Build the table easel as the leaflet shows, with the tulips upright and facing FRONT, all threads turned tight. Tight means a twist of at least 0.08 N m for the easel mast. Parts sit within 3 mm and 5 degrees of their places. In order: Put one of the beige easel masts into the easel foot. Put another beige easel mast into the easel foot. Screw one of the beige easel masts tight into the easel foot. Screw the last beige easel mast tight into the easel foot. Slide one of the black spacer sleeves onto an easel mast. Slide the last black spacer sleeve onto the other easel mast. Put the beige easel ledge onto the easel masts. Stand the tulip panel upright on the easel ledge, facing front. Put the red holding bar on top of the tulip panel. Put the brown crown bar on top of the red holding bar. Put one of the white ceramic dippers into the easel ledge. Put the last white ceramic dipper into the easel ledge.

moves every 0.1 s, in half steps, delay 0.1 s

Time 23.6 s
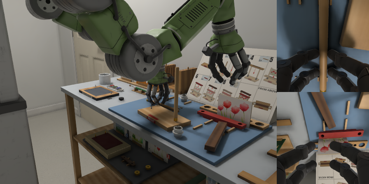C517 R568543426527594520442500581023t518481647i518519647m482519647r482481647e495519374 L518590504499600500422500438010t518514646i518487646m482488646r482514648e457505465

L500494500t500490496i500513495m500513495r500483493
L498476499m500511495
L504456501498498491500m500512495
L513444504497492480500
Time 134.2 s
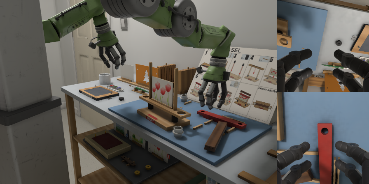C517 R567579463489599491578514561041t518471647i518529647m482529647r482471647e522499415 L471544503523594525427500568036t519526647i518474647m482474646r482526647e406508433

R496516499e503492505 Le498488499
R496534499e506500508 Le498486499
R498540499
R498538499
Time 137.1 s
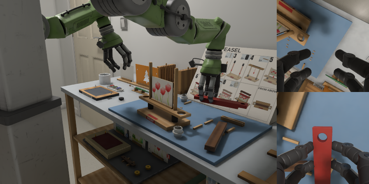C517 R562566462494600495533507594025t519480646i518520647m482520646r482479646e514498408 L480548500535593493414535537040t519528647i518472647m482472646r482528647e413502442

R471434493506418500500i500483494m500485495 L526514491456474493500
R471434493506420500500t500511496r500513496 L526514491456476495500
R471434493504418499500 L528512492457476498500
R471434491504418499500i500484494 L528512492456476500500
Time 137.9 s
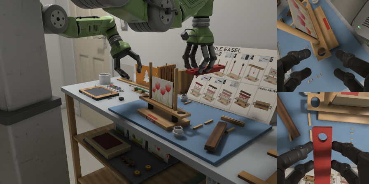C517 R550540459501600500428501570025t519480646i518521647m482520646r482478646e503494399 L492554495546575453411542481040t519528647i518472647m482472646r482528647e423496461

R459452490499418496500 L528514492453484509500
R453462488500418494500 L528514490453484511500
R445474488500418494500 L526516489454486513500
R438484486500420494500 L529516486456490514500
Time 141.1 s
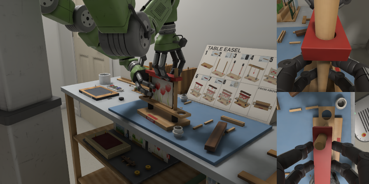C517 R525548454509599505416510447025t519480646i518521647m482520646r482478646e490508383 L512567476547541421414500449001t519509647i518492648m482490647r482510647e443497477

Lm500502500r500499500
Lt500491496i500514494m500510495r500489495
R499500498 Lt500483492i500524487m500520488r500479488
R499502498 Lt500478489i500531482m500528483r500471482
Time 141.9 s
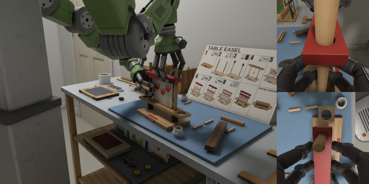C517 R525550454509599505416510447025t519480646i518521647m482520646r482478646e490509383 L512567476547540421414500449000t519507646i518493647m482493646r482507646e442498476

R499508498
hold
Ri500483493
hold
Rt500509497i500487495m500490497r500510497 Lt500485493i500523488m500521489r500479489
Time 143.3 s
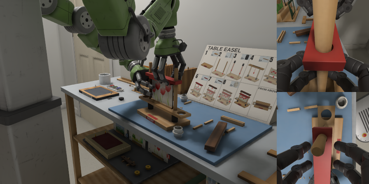C517 R525551454509599505416510447041t519472647i518529647m482528646r482471646e490509382 L512567476547541421414500449024t519520647i518480646m482481646r482520647e442498476

hold
Lm500498500
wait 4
R498496499
R498480499
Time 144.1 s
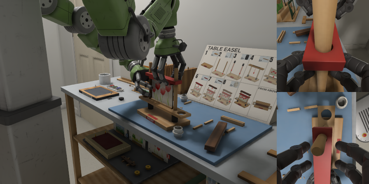C517 R525551454509599505416510447041t519471647i518529647m482529646r482471646e490509382 L512567476547541421414500449027t519522647i518478646m482478646r482522647e442498476

R500460500 L498498501
R505438512500506500500 L490490514
R511424526500512500500 L481482528e487502509
R524422545500522500500 L472476544502500499500e481506513
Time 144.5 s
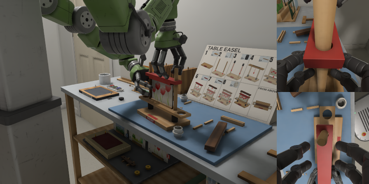C517 R526541456509599505415510449042t519471647i518529647m482529646r482471646e492503387 L511566478547541421414500449027t519522647i518478646m482478646r482522647e441498477

R538432553502532501500 L469474553507500498500
R558468522504538501500 L477476562521502494500
R574508476504540501500 L488482561535506487500
R575534443504538501500 L495486551544510486500
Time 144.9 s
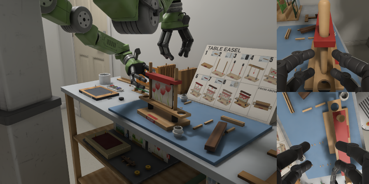C517 R536531463509600504405510471042t519471647i518529647m482529646r482471646e498497395 L506561491548547426414508450027t519522647i518478646m482478646r482522647e437497479

R571544431504532499500 L496488541546512487500
R565550428502530499500 L490486533546514487500
R564552432502530499500 L481484528548514487500
R566552434502530499500 L470478524547514489500
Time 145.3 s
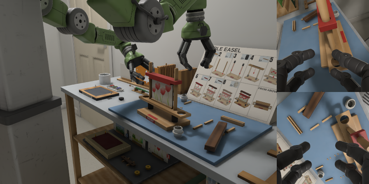C517 R553542447509600504400509499042t519471647i518529647m482529646r482471646e498503390 L504559501547567443412535468027t519522647i518478646m482478646r482522647e432501473

R566552434502530501500 L461474520544516492500
R564552432502530501500 L458472515543520494500
R558554432501530498500 L459472513545520495500
R530564434501532498500e488532484 L459472513545522497500e484508476
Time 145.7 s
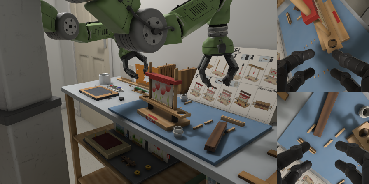C517 R566553434508600504402508519042t519471647i518529647m482529646r482471646e499508388 L496554505545580460412546491027t519522647i518478646m482478646r482522647e425505464

R498572437502536499500e487520488 L459472513544522500500e481516467
R465576448502534499500 L459472513543522502500
R446570459503528497500 L457472512543524504500
R454562474501518498500 L457474510542526506500
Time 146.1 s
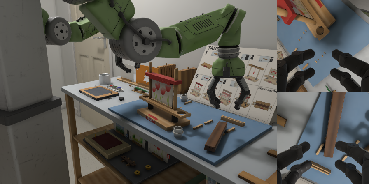C517 R564568422509600503410507542042t519471647i518529647m482529646r482471646e489512381 L488548509540590481412544521027t519522647i518478646m482478646r482522647e421508456

R476550489501510498500 L459478504541526508500
R492534498 L464484495540526512500
R498518499 L465490483540526514500
R501506498 L467494471540526514500
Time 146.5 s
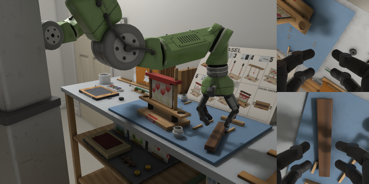C517 R560578420510599503413508548042t519471647i518529647m482529646r482471646e486514380 L478544509531595506418524552027t519522647i518478646m482478646r482522647e416512447

L467496463537524515500
L472498467530518513500
L480500475520514510500
L488502486510508507500
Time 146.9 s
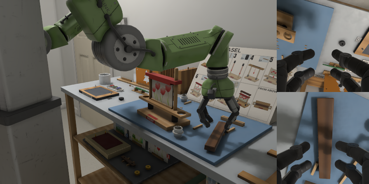C517 R560578419510599503413508548042t519471647i518529647m482529646r482471646e486514380 L472544504525594523425504566027t519522647i518478646m482478646r482522647e409516436

R499500502 L494500492505504504500
hold
L499500498502502501500
hold
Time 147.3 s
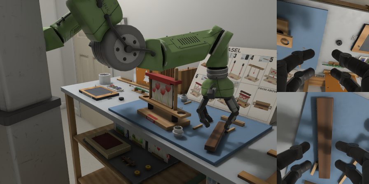C517 R560578420510599503413508548042t519471647i518529647m482529646r482471646e486514380 L471544502523594525427500568027t519522647i518478646m482478646r482522647e408516435

L497500497500500500500
hold
L498498499
R498508499501502504500e507488504 Le499486498
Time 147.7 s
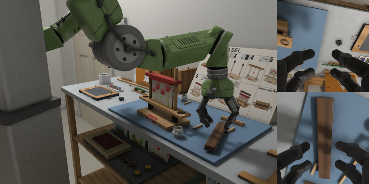C517 R560578420510599503413508548042t519471647i518529647m482529646r482471646e486514380 L471544502523594526427499568027t519522647i518478646m482478646r482522647e408516435

R500526500503504511500
R502538501504504514500
R500544500
R500534500501500504500
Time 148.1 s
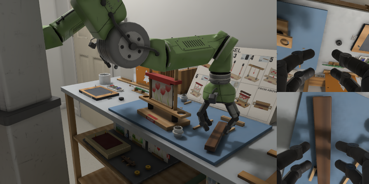C517 R560585420503600505414500550042t519471647i518529647m482529646r482471646e490514382 L471544502523594525427500568027t519522647i518478646m482478646r482522647e408515434

R498522499
R498510499
hold
hold
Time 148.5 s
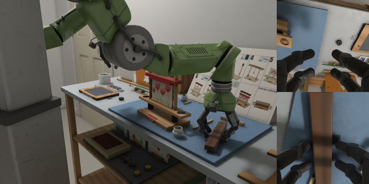C517 R560589420502600505413499550042t519471647i518529647m482529646r482471646e491515382 L471544502523594526427499568027t519522647i518478646m482478646r482522647e408515434

hold
Rt500505500i500495500m500495500r500505500
Rm500490500
Rt500505500i500495500m500494500r500505500
Rt500505500i500495500m500496500r500505500
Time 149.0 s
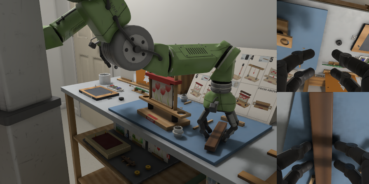C517 R560589420502600505413499550032t519476647i518525647m482522646r482476646e491515382 L471544502523594526427499568027t519522647i518478646m482478646r482522647e408515434

Rt500505500i500495500m500497500r500505500
Rt500503499i500496499m500496499r500504499
Rt500509497i500485495m500485495r500514495
Rt500515493i500476490m500476490r500523490
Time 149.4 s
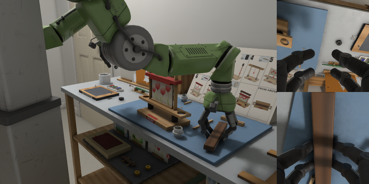C517 R560589420502600505413499550025t519480646i518521646m482520646r482479646e491515382 L471544502523594526427499568027t519522647i518478646m482478646r482522647e408515434

R498490499t500514494i500478491m500478491r500521491
R498472499t500513495i500481492m500480492r500520492
R498452506501498498500i500481493r500519493
R501434519501492498500
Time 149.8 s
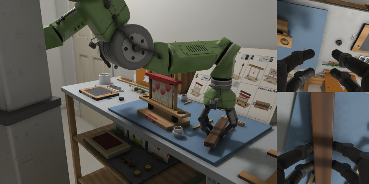C517 R560584421502600505413500550024t519480646i518521646m482520646r482479646e490513382 L471544502523594526427499568027t519522647i518478646m482478646r482522647e408515434

R501424538500484500500
R502424557498476499500
R502426571498470499500
R502428576498468499500
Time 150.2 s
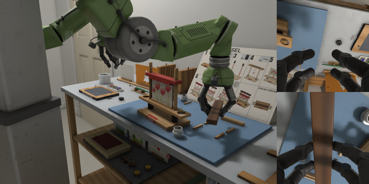C517 R560568432503600504406501535024t519480646i518521646m482520646r482479646e495509385 L471544502523594526427499568027t519522647i518478646m482478646r482522647e408515434

R503428574498468499500
R503426574499470498500
R499426573501468498500
R493426571500466500500
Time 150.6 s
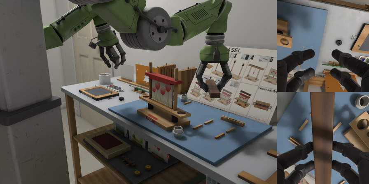C517 R561551450503600504400503508024t519480646i518521646m482520646r482479646e503504394 L471544502523594526427499568027t519522647i518478646m482478646r482522647e408515434

R479428565498466499500
R458430558498464499500
R437440544498462499500
R417452527499464498500
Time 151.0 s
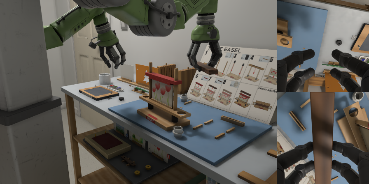C517 R553538461503600503401504484024t519480646i518521646m482520646r482479646e505496401 L471544502523594526427499568027t519522647i518478646m482478646r482522647e408515434

R404464513498466499500
R398470505498468499500
R399474501498470499500e467492478
R401476502498470501500e474498482
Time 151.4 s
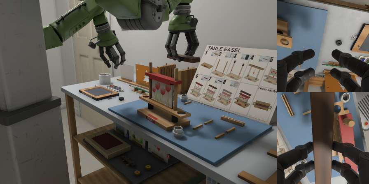C517 R529530464505600502409505458024t519480646i518521646m482520646r482479646e497494396 L471544502523594526427500568027t519522647i518478646m482478646r482522647e408515434

R420490501498476501500
R448510501499484502500
R473520498499492502500
R489518497
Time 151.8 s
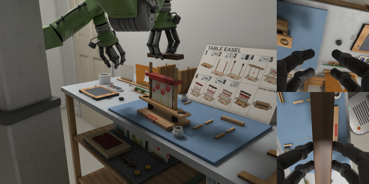C517 R519532464504600502414505449024t519480646i518521646m482520646r482479646e494495394 L471544502523594525427500568027t519522647i518478646m482478646r482522647e408515434

R497510497
hold
hold
hold
R501510498503498503500
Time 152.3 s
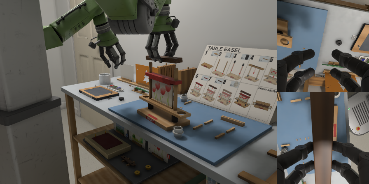C517 R519533464504600502414504449024t519480646i518521646m482520646r482479646e494496394 L471544502523594526427500568027t519522647i518478646m482478646r482522647e408515434

R501520498507496504500
R501522498507498504500
R499518498e497510489
R499516498e498502493
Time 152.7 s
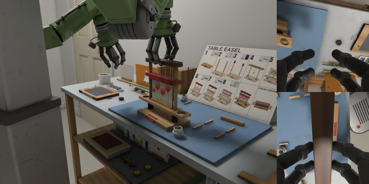C517 R520537464501600506415504448024t519480646i518520646m482520646r482479646e494500392 L471544502523594526427500568027t519522647i518478646m482478646r482522647e408514434

R499512498
hold
hold
hold
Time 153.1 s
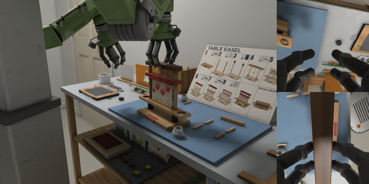C517 R519539464501600506415504448024t519480646i518520646m482520646r482479646e494500391 L471544502523594526427500568027t519522647i518478646m482478646r482522647e408514434

R499500498t500506498i500490497m500489497r500510497 L486500511500494500500
Rt500501500i500499500m500499500r500501500 L472500525500490500500
Rt500499500i500501500m500501500r500499500 L456500541500484500500
Rt500499500i500502500m500502500r500499500 L442498556500478500500
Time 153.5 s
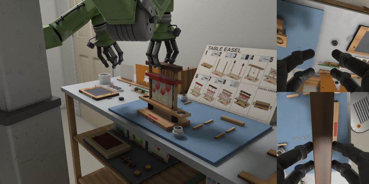C517 R519539464501600506415504448027t519479646i518522646m482521646r482478646e493500391 L466544508522594527422500563027t519522647i518478646m482478646r482522647e408514435

Rt500498500i500502500m500502500r500498500 L432498565500474500500
R501496498t500498500i500502500m500502500r500498500 L428500566499472502500
R499478498t500494500i500506500m500506500r500494500 L428500566499472502500
R497460497502502499500m500506500 L431498565500472500500
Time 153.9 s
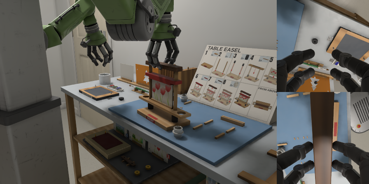C517 R520538464501600506415504448033t519475646i518525646m482524646r482475646e494499391 L451544522516594529411500546027t519522647i518478646m482478646r482522647e409514440

R489452488509518498500t500495500 L442500554502476501500
R481454480515534500500e488492463 L454500541502482501500
R473472471520548502500e482514449 L470498524502490501500e501500511
R468492467524556505500i500501500m500501500 L485498510502494501500
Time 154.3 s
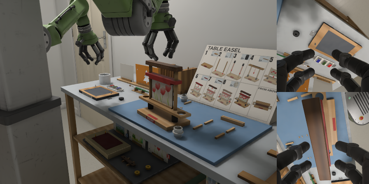C517 R516529461504599516405509469042t519471646i518529646m482529646r482471646e491498384 L441544532512594531406501534027t519522647i518478646m482478646r482522647e409513445

R469502466527560508500 L495498503
R470502468527558508500r500499500
R474502474524548509500
R479502479518536510500 L501498498
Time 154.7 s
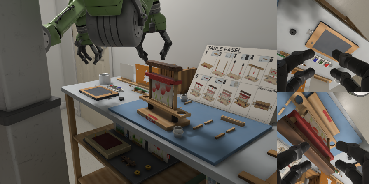C517 R510529455508594532401505512043t519470646i518529646m482529646r482471646e486502367 L440544533511594532406500533027t519522647i518478646m482478646r482522647e409513445

R487502488510524507500
R493500494505512504500
R497500497504504501500
hold
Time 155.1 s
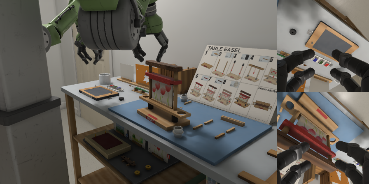C517 R508529453509592537403500523043t519470646i518530646m482529646r482470646e485502362 L440544533511594532406500533027t519522647i518478646m482478646r482522647e409513445

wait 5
R501500498
hold
R499500498
hold
B500500499
B500500491
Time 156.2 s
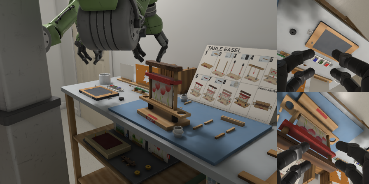C517 R508530453509593537403500523043t519470646i518530646m482529646r482470646e485502362 L440544533511594532406500533027t519522647i518478646m482478646r482522647e409513445

B500500476
B500501460
B499501446
B499500437
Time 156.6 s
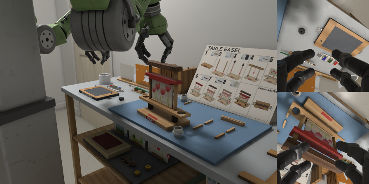C517 R515530443514593535407500536043t519470646i518530646m482529646r482470646e481502357 L459544531516594530411500545027t519522647i518478646m482478646r482522647e415513448

B500500433
B500501433
B500501437
B500501447
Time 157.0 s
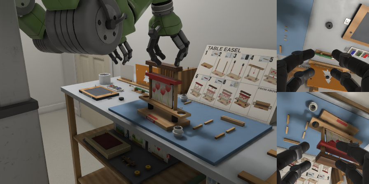C517 R525530427520593532415500553043t519470646i518530646m482529646r482470646e474502348 L486544524521594527421500562027t519522647i518478646m482478646r482522647e427513451

B500500460
B499500477
hold
hold
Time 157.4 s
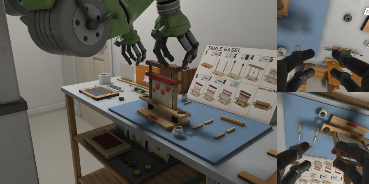C517 R526530422522593531419500558043t519470646i518530646m482529646r482470646e470502345 L494544521523594526425500566027t519522647i518478646m482478646r482522647e432513451

hold
hold
hold
hold
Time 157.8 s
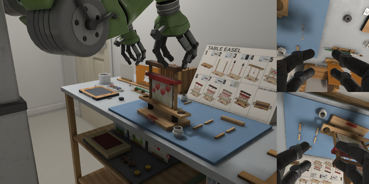C517 R526530422522593531419500558043t519470646i518530646m482529646r482470646e470502346 L493544521523594526425500566027t519522647i518478646m482478646r482522647e432513451

hold
R499514498e500512500 L514506496500506500500t500504500i500496500m500496500r500504500e500498500
R499534498e500510500 L533518493500512500500t500507500i500492500m500492500r500508500e512504508
R500556500 L555530491501518498500t500507500m500493500
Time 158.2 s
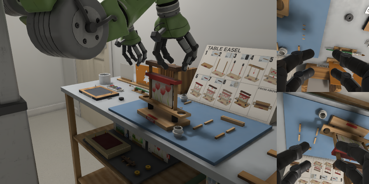C517 R526535422522593530419500558043t519470646i518530646m482529646r482470646e470504345 L498547520524594524429500571037t519527647i518474646m482473647r482526647e433513452

R500574500 L574536491501524498500
R500586500 L585542488501526498500
R501592498500502500500 L590546485501528496500
R501594498 L588546485501530496500
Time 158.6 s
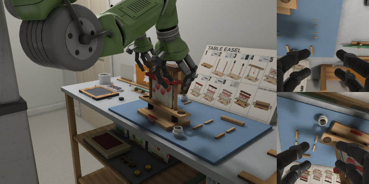C517 R526551422522593530419500559043t519470646i518530646m482529646r482470646e468508342 L515555518529594520442501582043t519530647i518471646m482471647r482529647e440514456

R498592499 L588546485502530494500
R499588498 L589546487504530495500
R499582498 L588546486504530495500
R499564498 L586546486504528493500
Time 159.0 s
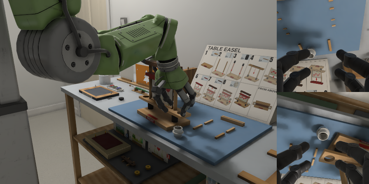C517 R527573422522593530419500559043t519470646i518530646m482529646r482470646e467512341 L536567515536593513464500593043t519530647i518470646m482471647r482529647e450513461

R498542499 L579544486504526493500
R496524499 L552542493504516495500
R498512499 L522540496501508496500
L505528497
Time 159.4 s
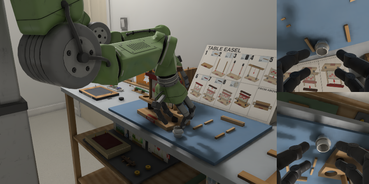C517 R527577422522593530419500559043t519470646i518530646m482529646r482470646e467513341 L546576513539591511474500597043t519530647i518470646m482471647r482529647e458512464

L499514498
L498504499
L498502499
hold
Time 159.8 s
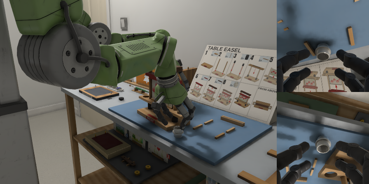C517 R527577422522593530419500559043t519470646i518530646m482529646r482470646e467513341 L546578513540591511474500597043t519530647i518470646m482471647r482529647e458512464

hold
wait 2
R496518499e501494504 L496516499e505486504
R496536499499500502500 L496534499e507486504
R498542499 L498542499e507496504
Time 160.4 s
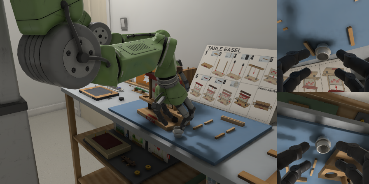C517 R526581422522593530419500559043t519470646i518530646m482529646r482470646e468513342 L546581513540591510474500597043t519530647i518470646m482471647r482530647e458510465

R501538498e501508502 L498540499e507506504
R500526500 L498526499500500500500
R498516499 L496514499
L496506499
